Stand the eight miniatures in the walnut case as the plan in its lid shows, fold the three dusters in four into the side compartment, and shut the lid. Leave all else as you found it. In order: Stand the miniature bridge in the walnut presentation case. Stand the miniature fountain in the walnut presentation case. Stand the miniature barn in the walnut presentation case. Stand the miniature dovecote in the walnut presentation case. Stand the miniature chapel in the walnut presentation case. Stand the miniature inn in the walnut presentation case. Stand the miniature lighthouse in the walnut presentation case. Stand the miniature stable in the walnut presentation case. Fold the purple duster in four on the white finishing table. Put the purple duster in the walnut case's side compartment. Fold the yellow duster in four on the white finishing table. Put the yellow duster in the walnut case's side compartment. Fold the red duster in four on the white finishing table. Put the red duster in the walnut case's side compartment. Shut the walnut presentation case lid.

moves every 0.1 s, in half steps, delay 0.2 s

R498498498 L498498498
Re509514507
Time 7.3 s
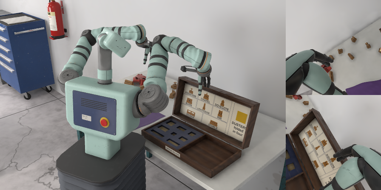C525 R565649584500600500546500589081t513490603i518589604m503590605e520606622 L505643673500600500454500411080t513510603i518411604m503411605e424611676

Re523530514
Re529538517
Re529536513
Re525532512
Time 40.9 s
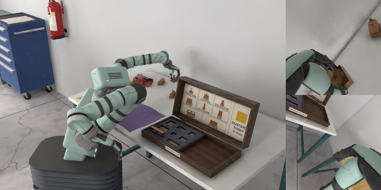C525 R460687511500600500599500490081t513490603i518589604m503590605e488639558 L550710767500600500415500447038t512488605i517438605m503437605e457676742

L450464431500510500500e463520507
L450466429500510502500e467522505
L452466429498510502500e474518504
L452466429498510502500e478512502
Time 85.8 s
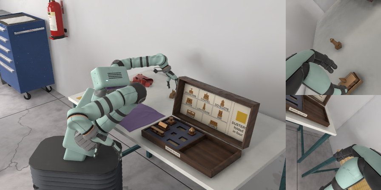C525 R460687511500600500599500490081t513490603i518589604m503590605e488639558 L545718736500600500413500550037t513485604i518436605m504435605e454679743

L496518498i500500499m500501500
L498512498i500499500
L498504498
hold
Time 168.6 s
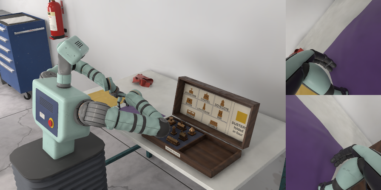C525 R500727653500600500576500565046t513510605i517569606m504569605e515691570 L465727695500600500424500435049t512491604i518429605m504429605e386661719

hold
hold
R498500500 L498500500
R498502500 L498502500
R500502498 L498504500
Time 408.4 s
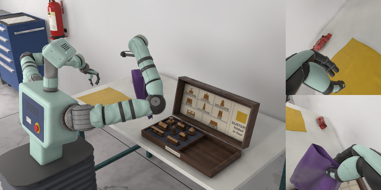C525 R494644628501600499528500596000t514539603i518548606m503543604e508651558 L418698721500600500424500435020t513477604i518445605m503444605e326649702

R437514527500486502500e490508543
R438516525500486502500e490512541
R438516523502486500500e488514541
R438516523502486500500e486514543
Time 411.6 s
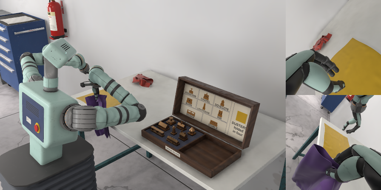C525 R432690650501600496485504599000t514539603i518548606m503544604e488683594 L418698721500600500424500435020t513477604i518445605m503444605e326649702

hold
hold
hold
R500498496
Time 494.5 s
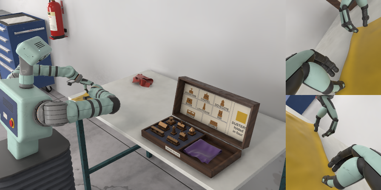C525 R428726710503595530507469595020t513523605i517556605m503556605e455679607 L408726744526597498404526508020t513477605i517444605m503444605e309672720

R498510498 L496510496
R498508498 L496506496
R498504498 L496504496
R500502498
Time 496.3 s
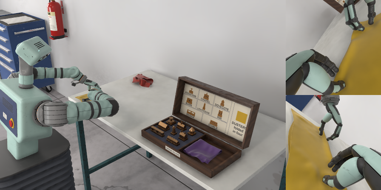C525 R427729710504595531511469594019t512524604i517556605m503556605e454682607 L416729748525597495405526515021t514478604i517444605m503444605e321679721

R493502493500504500500t502494501 L542502502500510500500t498502501e561510495
R493502493500506500500 L542504500500510500500t498502501e561508491
R491502493500506500500 L541504496502510500500e561510491
R491502493500506500500t502493501 L541504492502512498500e559510487
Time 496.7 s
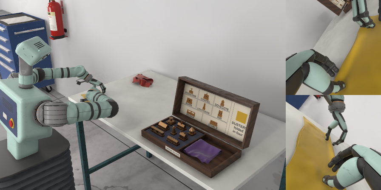C525 R425729709505595531515469594019t512524604i517556605m503556605e453684607 L425729749524597493406525523021t513477605i517444605m503444605e333680720

R491502493 L539504487500512498500
R491502493500504500500 L539504485500510500500t499502500
R489502493500506502500 L538504481500510500500
R489502491500506500500t501493502 L536504479500510500500
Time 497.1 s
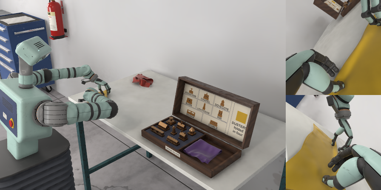C525 R423729708506595531518469593020t513524604i517556605m503556605e453685608 L433729747524597492408526530020t512477605i517444605m503444605e345681718

R489502491500506500500 L534502477502510500500
R487502491e496502504 L533502473502510500500
R487502491500504500500t501492501 L531502471500510498500t500502501
R489502491500506500500 L529502468500510498500t501502501
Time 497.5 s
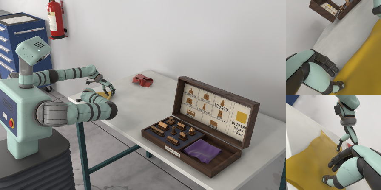C525 R421729706507595531522469592019t513524605i517556605m503556605e452686608 L441729743523597490411525537020t511477604i517444605m503444605e354681714

R489502491500506500500 L527504466500510500500
R489502491500504500500 L523504464500510500500
R487504491500504500500t501492501 L521504462500510500500
R487504491500504500500 L521504462500510500500t501503500
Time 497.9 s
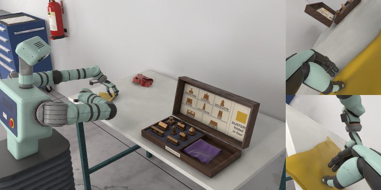C525 R418729705508595530525469592020t513523605i517556605m503556605e451688608 L446729737523597488414525544020t512477605i517444605m503444605e360681711

R487502491500504500500 L518504461500510500500t502503500
R489502491500504500500t501492501 L516502461500508500500
R491502493500504500500 L511502465500508500500
R491502493500504500500 L509502467498508498500
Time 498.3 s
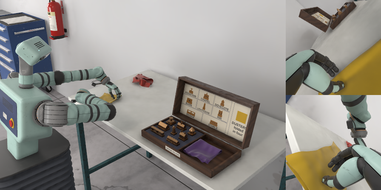C525 R416729703509595530528469591020t513523605i517556605m503556605e450689609 L451729729521597487417525550020t512477604i517444605m503444605e363682709

R491504493 L507502468498506498500
R491504493500502500500 L504502472500504500500
R493504493t501493501 L502502478500504500500
R494502495500502500500 L502502482t501502501
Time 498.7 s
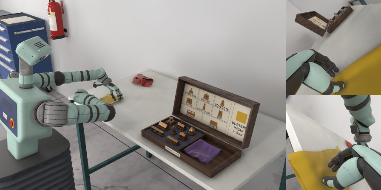C525 R414729702510595530530469590021t512523604i517556605m503556605e449690609 L452729723521597486420525554021t513478604i517444605m503444605e363683709

R494502495 L503502484498502500500
L501502488500502500500
L501504492500502500500
Lt501501501
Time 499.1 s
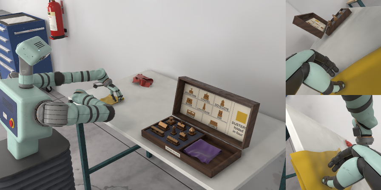C525 R413729702510595529531469590021t512522604i517556605m503556605e448691609 L453729720521597486421525555021t513478604i517444605m503444605e363683709

hold
hold
R500496496502504500500t501494501 L498496496
R501490494502506500500t501493501i500501500m500501500 L496488498500498500500t501503501m500499500
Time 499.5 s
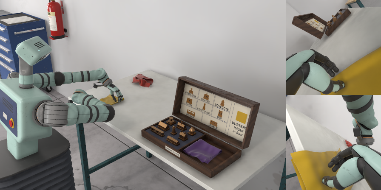C525 R413729702510595529531469590021t512522604i517556605m503556605e448691609 L453729720521597486421525556020t513476605i517444605m503444605e363683709

R501478490502508500500 L492474499500496500500t501503500
R499468484502510500500t501496500i500502500m500502500e504494500 L486462501498494498500t500502500i500499500
R500470478506512501500t500503499e507498495 L474460504498486498500t499500499m500499500
R501476472510514503500i500502500m500502500 L459462504498478498500t499500499i500498500m500499500
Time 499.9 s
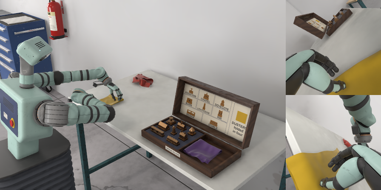C525 R414725700512595530536468587028t513516605i517557605m503557605e448691609 L452724721521597486419526553023t514479605i517444605m503443605e359681712

R503482468512512503500t499504499 L449464505498474496500m500499500
R503486468512512503500t499501500i500502500m500502500 L445466507498470496500t499501500i500498500m500498500
R505486468512512503500 L443468507498468496500
R505488468512512503500t500498500i500502500m500502500 L443470505496470496500t500502500i500498500m500498500
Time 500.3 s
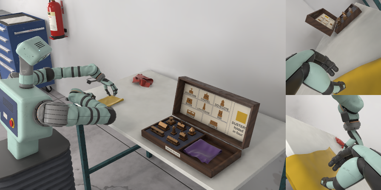C525 R414721694512592537545462581027t513519604i518559605m503559605e450695605 L442717723526596490411528536025t513479604i517442605m503442605e340677720

R503492468514512503500 L444474501497470494500
R501492472514510501500t500498500i500502500m500502500 L442482495497470494500t500502500m500498500
R498496478514508497500t500498500i500502500m500502500e499514488 L443490485493470489500t500502500i500498500m500498500
R496500482514506495500t500498500i500502500m500502500 L446500477491470485500t500502500
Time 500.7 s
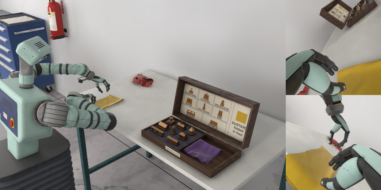C525 R415719688514588545552455573031t513518604i518561606m503561605e450701600 L430712724532595495406533513028t513481605i517440606m503440606e322669722

R493500485514504495500t500498500i500502500m500502500 L447506469491472483500t500503500i500498500m500498500
R493500485514506495500t500498500 L449506463489472483500t500502500
R493500485514506495500t500498500i500502500m500502500 L449506463489472483500t500503500i500498500m500497500
R493500485514504495500t500498500 L449506469492470481500t500502500m500498500
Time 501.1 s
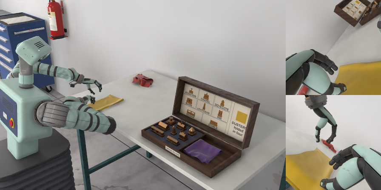C525 R414719686519582553554446565035t513516604i518563606m503563605e449704598 L418713718544590498411544490033t512484605i518438606m503438606e306668720

R493500483514504495500t500498500i500502500m501502500 L448504473494470481500t500503500i500497500m500497500
R493502483514506495500t500498500i500502500m501502500 L448506473493470483500t500502500
R491504485517504493500t500497500i500503500m500503500 L449510469494470481500t500503500i500497500m500497500
R489504485519504492500i500502500 L451514467496474476500
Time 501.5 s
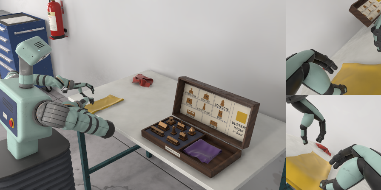C525 R412719683524575561554437556039t512514604i518565606m504565606e447708595 L407714712556583503421554469038t512486605i518435606m503435606e291686711

R487508487519502490500t500496500i500503500m500503500e494508497 L459522466504482472500t500504500i500496500m500497500
R487512489519500488500t500498500 L467528465511488469500t500502500i500498500m500499500
R487516491519500488500t500496500i500504500m500504500 L471532461513490467500t500504500i500496500m500496500
R487516491521498488500t500498500i500502500m500502500 L471534461513492467500t500502500i500498500m500498500
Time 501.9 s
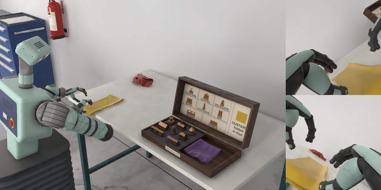C525 R410721681530564571549426546045t512510604i518568606m504568606e446711594 L398718705571570512439569461045t512489605i518432606m503432606e280709690

R489518491521498486500t501496500i500504500m500504500 L473534465515492469500t500504500i500496500m500496500
R491522493520500484500i500502500m500502500 L479538470517494469500t500502500i500498500m500498500
R494530495522500480500t500496500i500503500m500503500e483510507 L488542481519496472500t501504500i500497500m500496500
R500536500522500476500i500502500m500502500 L499544494520498474500i500498500
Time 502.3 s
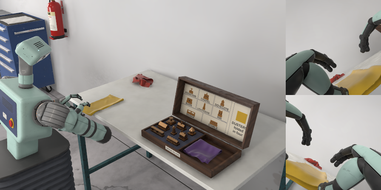C525 R408725680536548580540415534052t513507605i518572606m503572606e443714594 L393724697584549522460585467051t512493605i518428606m503429606e279728654

R509534507520500478500t500498500i500502500m500502500 L509540507520500478500i500497500
R519530516516500481500 L519532516516500481500
R526520520509500489500e492506499 L526518520509500487500t500501500i500499500
R530508523 L530506523
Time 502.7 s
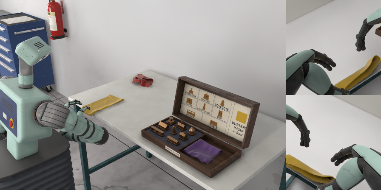C525 R410733682542529586525405520057t513504605i518574606m503574605e439716595 L395733699591530529475595480057t513495605i518426606m503426606e293736637

R526500520 L526500520
R521496516500500500500 L520496518
R517496512 L515496513
R513496509 L511496507
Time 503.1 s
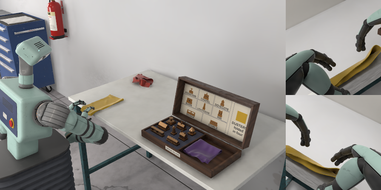C525 R415734687543527586523404519057t513504605i518574606m503574605e439715596 L401734704592527529478596481057t513496605i518425606m503426606e300738642

L506496503
hold
hold
R496490496i500501500 L498490496t500499500i500501500m500501500
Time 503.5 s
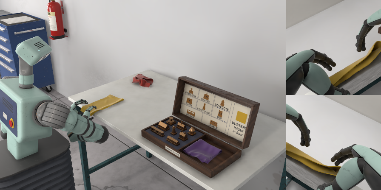C525 R417734688543527586523404519057t513504605i518574606m503574605e440715596 L402734705592527529478596481057t513496605i518425606m503426606e301739644

R497482494t500503500i500498500m500497500 L497482494t500496500
R497484494t500505500i500496500m500495500 L495484493t500498500m500502500
R496490496t500507500i500494500 L496488496t500493500i500506500m500505500
Rt500505500i500496500m500495500 Lt500496500i500510500m500505500
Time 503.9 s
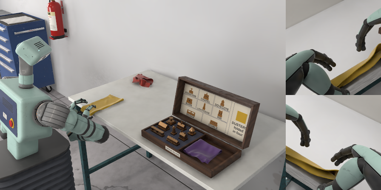C525 R417732688543527586523405519053t513506605i518573606m503572606e441714596 L402732705592527529478596481054t513494605i518426606m503427606e300738643

R498496496t500506500i500494500m500493500 L498496496t500494500i500511500m500507500
R496496496t500509500i500490500m500495500 L497496494t500490500i500510500m500511500
R496496496t500511500i500493500m500493500 L497496494t500489500m500507500
R497496494t500510500i500493500m500494500 L496496496t500490500i500506500m500507500
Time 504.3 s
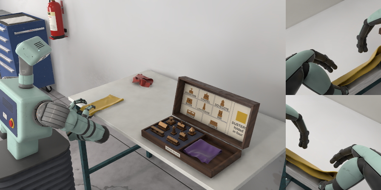C525 R416731687543527586523405519039t513514605i518565606m504565606e441714596 L401731704592527529478596481038t513487605i518437606m503435606e299738643

R495498493t500510500i500492500m500492500 L494498495t500490500i500506500m500507500
R495498493t500509500i500488500m500489500 L495498493t500490500i500506500m500512500e503500490
R495496493t500504500i500493500m500494500 L495496493t500496500i500507500m500506500
Rt500504500i500494500m500494500 Lt500496500i500506500m500506500
